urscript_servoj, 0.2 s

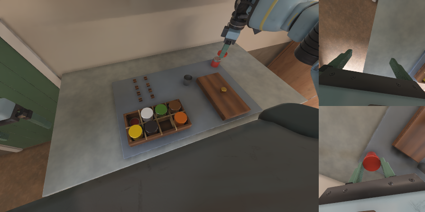R joints 128 48 -106 45 -79 86 -48, 623 -524 101, -1 1 -100, -70 71 1, 48. L joints -3 134 20 116 116 -56 39, 455 337 119, -1 0 -100, 0 -100 0, 110. Torso joints 336. Base. Head -19 58. Camera 202 -22 462, 50 -17 -85, -32 -95 0
servoj([2.2423, 0.8321, -1.8476, 0.7934, -1.3743, 1.4990, -0.8340]) # right
rq_move(145) # right
servoj([-0.0567, 2.3447, 0.3459, 2.0259, 2.0305, -0.9826, 0.6855]) # left
rq_move(0) # left
set_torso([0.336])
set_base([0.000, 0.000, 0.0000])
set_head([-0.3299, 1.0149])

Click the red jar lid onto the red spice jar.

servoj([2.2050, 0.7849, -1.8405, 0.7189, -1.3657, 1.4820, -0.8599]) # right
rq_move(168) # right
servoj([-0.0584, 2.3450, 0.3465, 2.0241, 2.0311, -0.9827, 0.6844]) # left
